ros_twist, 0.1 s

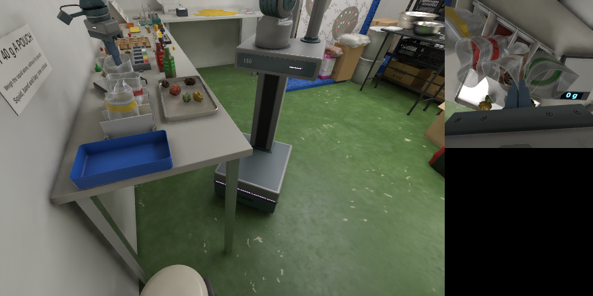R 526 -417 1005, -9 2 -100, -19 -98 0, 1. Base. Camera 1029 191 1236, -69 -30 -66, -40 92 0

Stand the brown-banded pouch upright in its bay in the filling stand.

twist: {linear: {x: 0.009, y: -0.011, z: -0.007}, angular: {x: 0.00, y: -0.04, z: 0.64}}
gripper: {position: 0.003}
cmd_vel: {linear: {x: 0.000, y: 0.000}, angular: {z: 0.00}}
